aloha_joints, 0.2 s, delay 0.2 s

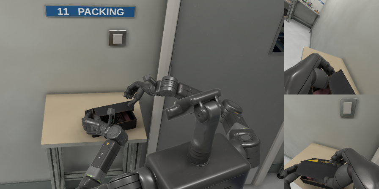R joints 70 32 -58 108 46 -70 88, 545 -13 1046, 12 62 -77, 99 -14 4, 41, tips 15 19 124, 21 75 126, 4 75 126, -13 76 121, -28 77 109. L joints 34 19 -44 106 -31 -81 146, 596 146 956, 91 -28 -30, -28 -96 7, 0, tips 15 -39 124, 20 -51 125, 4 -53 125, -12 -53 121, -28 -50 110. Torso joints 286. Base. Camera -492 490 2008, 68 -38 -63, -42 -90 8
[0.591, 0.334, -0.771, 1.844, -0.536, -1.419, 2.544, 0.00, 0.015, -0.039, 0.124, 0.020, -0.051, 0.125, 0.004, -0.053, 0.125, -0.012, -0.053, 0.121, -0.028, -0.050, 0.110, 1.222, 0.553, -1.007, 1.880, 0.796, -1.219, 1.530, 0.42, 0.015, 0.019, 0.124, 0.021, 0.075, 0.126, 0.004, 0.075, 0.126, -0.013, 0.076, 0.121, -0.028, 0.077, 0.109, 0.286, 0.000, 0.000, 0.000]

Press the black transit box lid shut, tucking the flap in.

[0.592, 0.335, -0.771, 1.841, -0.531, -1.416, 2.541, 0.00, 0.018, -0.060, 0.116, 0.019, -0.037, 0.119, 0.004, -0.051, 0.124, -0.012, -0.052, 0.120, -0.028, -0.050, 0.110, 1.346, 0.392, -1.051, 1.542, 1.090, -1.191, 1.093, 0.43, 0.015, 0.019, 0.124, 0.021, 0.075, 0.126, 0.004, 0.075, 0.126, -0.013, 0.076, 0.121, -0.028, 0.077, 0.109, 0.286, 0.000, 0.000, 0.000]
